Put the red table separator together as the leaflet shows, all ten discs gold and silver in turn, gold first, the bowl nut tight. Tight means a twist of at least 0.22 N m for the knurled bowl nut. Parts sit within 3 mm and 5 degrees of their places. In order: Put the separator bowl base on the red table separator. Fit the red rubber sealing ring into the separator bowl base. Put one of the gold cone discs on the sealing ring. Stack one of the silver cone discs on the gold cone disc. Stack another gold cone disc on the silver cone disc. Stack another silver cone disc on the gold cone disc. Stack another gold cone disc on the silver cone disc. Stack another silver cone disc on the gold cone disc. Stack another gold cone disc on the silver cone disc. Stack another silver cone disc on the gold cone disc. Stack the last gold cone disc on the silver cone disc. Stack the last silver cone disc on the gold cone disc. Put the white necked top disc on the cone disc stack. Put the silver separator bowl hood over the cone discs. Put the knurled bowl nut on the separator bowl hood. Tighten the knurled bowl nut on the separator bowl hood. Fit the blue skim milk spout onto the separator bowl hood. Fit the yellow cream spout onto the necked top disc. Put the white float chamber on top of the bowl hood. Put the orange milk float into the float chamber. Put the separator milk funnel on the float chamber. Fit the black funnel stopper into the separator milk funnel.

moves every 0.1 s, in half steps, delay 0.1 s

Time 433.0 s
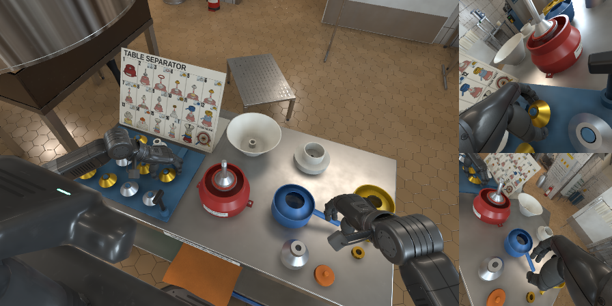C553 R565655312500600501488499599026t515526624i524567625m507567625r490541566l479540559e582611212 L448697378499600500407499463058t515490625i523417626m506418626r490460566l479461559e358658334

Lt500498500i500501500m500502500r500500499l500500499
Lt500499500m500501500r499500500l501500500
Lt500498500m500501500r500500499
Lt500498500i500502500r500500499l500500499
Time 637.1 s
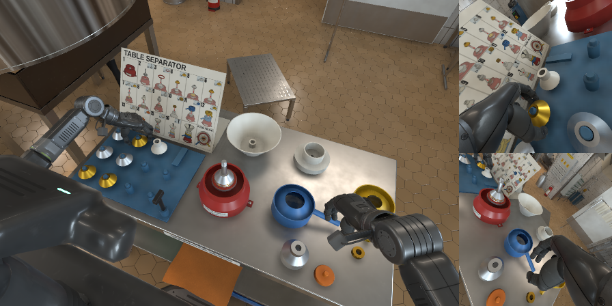C553 R565655313500600501488500599026t515526624i524567625m507567625r490541566l479540559e582611212 L416697416500600500407500462056t515489624i524418625m506418626r490460563l479460557e361653340

L505444496
L523426484
L547426467
L569434453
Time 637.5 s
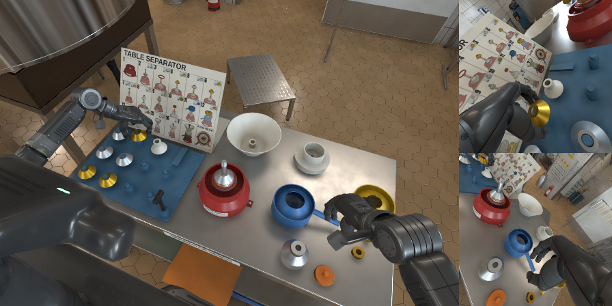C553 R565655313500600500488500599026t515526624i524567625m507567625r490541566l479540559e582611212 L420686414500600500407500462056t515489624i524418625m506418626r490460562l479460557e359650341

L581444446
L588452441e517496514
L588454441
L588454441
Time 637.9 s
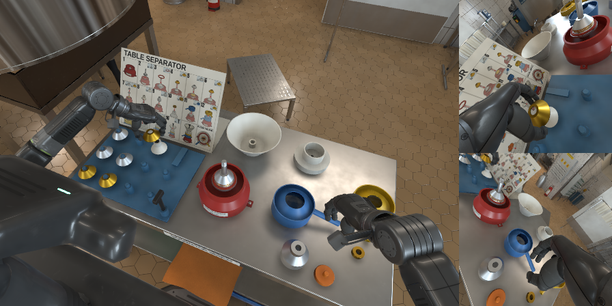C553 R565655312500600501488500599026t515526624i524567625m507567625r490541566l479540559e582611212 L437674403500600500408500462056t515489624i524418625m506418626r490460562l479460557e361649343

L588454441
L590454440498502501500
L588454441
L588454441
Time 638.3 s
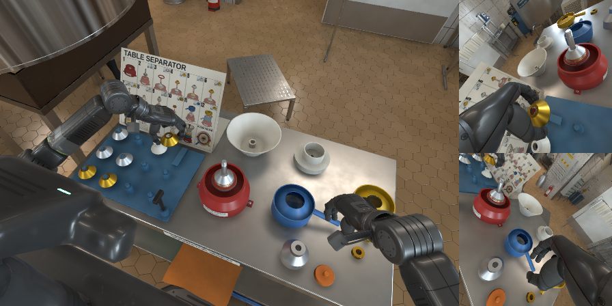C553 R565655312500600500488500599026t515526624i524567625m507567625r490541566l479540559e582611212 L456665390499600499407499463056t515489624i524418625m506418626r490460562l479460557e370649348

L585456440
L585456440
L586454442
L586456442
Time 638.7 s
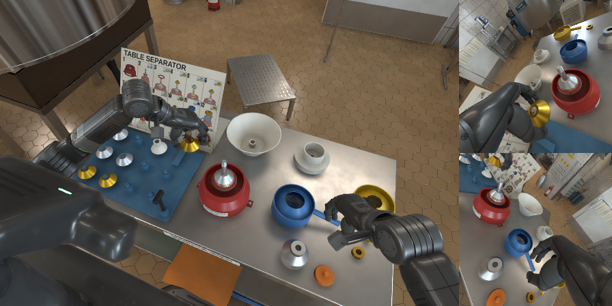C553 R565655312500600500488500599026t515526624i524567625m507567625r490541566l479540559e582611212 L474656377499600499407499463056t515489624i524418625m506418626r490460562l479460557e385648354

L586460442500500500500
L586478442
L579498445
L550524464
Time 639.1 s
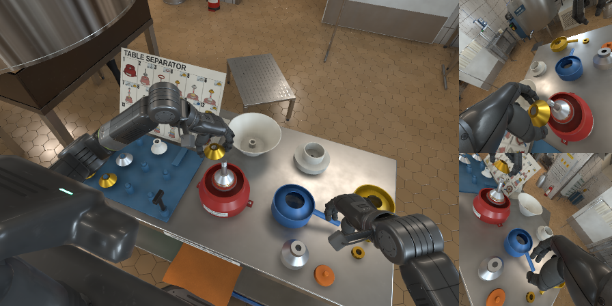C553 R565655312500600500488500599026t515526624i524567625m507567625r490541566l479540559e582611212 L491650366499600500407499462056t515489624i524418625m506418626r490460562l479460557e404645358

L520538485
L501530497
hold
L497500499
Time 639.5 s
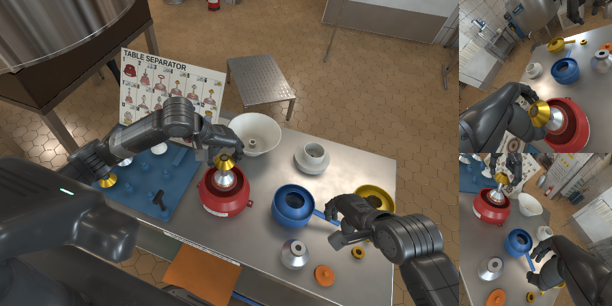C553 R565655313500600500488500599026t515526624i524567625m507567625r490541566l479540559e582611212 L498656362499600499407499462056t515489624i524418625m506418626r490460562l479460557e409648356

hold
hold
hold
L496498500
hold
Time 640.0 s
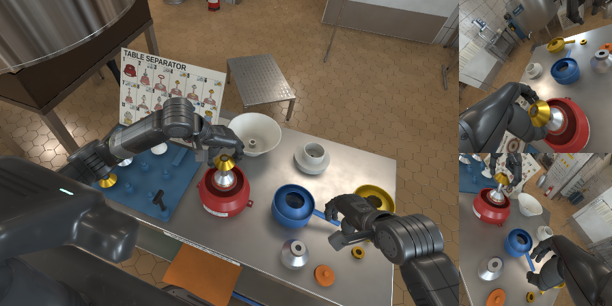C553 R565655312500600501488499599026t515526624i524567625m507567625r490541566l479540559e582611212 L498656361499600500407499463056t515489624i524418625m506418626r490460562l479460557e409648356

L496498500
hold
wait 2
L497502499
L497506499
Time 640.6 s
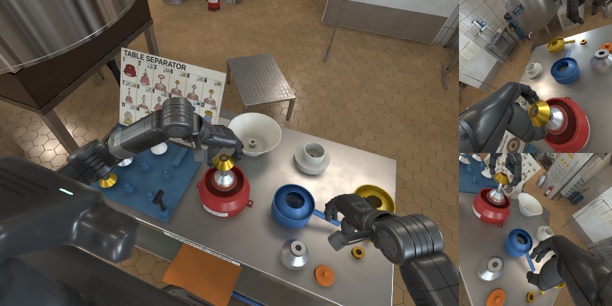C553 R565655312500600501488499599026t515526624i524567625m507567625r490541566l479540559e582611212 L498656361499600499407499463056t515489624i524418625m506418626r490460562l479460557e409648356

L497512499
L497514499
L497516499
L497518499
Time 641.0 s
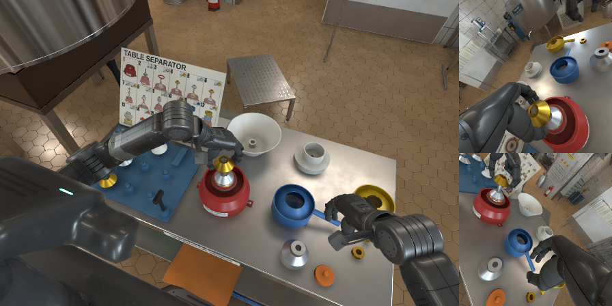C553 R565655312500600501488499599026t515526624i524567625m507567625r490541566l479540559e582611212 L498659361499600499407499463056t515489624i524418625m506418626r490460562l479460557e408650355

L497528499
L497538499
L498544501
L498546501
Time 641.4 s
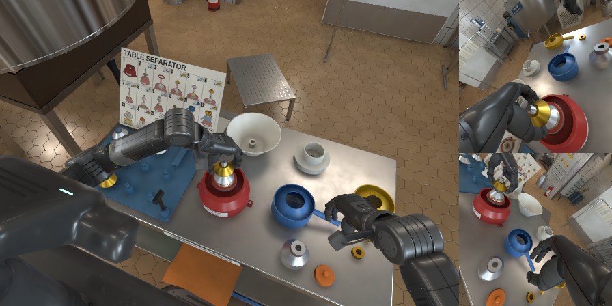C553 R565655312500600501488499599026t515526624i524567625m507567625r490541566l479540559e582611212 L498665361499600500407499463056t515489624i524418625m506418626r490460562l479460557e406653354

L498536501
L497524499
L497512499
hold
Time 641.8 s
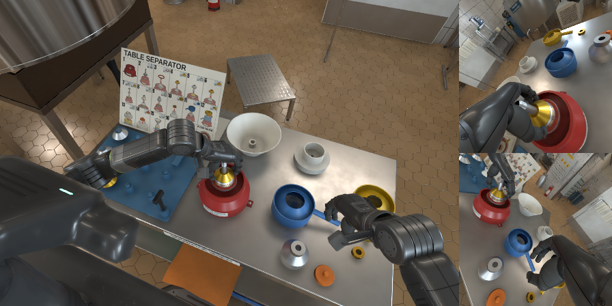C553 R565655312500600501488499599026t515526624i524567625m507567625r490541566l479540559e582611212 L498673361499600499407499463056t515489624i524418625m506418626r490460562l479460557e404657351

hold
hold
Lt501498500m500501500
Lt500499500i500501500m500501500
Lt500501500i500499500m500499500
